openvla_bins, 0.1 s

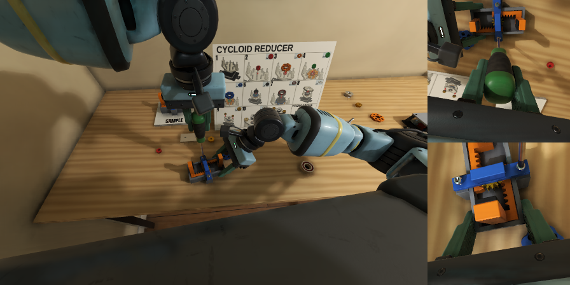R 18 77 486, -59 60 55, -29 -79 55, 56. L -36 -42 349, 0 58 82, -100 2 -2, 29. Base. Camera 466, 0 -57 -82

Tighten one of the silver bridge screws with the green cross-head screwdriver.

128 128 128 128 128 128 106 128 128 128 128 154 164 0 128 128 128
